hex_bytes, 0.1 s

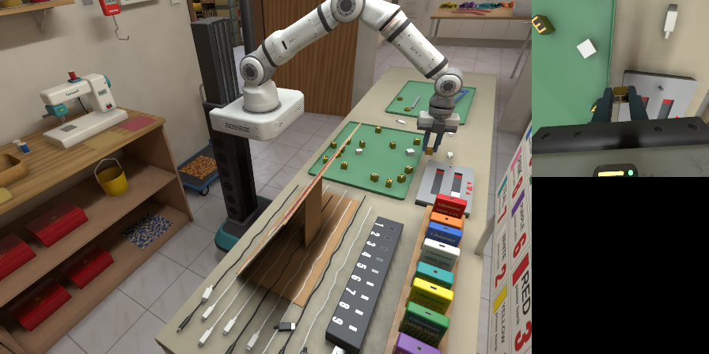R 509 564 866, 0 100 0, 94 0 -34, 21. Base. Camera 642, -5 59 80, 100 9 0

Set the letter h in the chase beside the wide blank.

6C68A98007F57FF86ADBC800800800
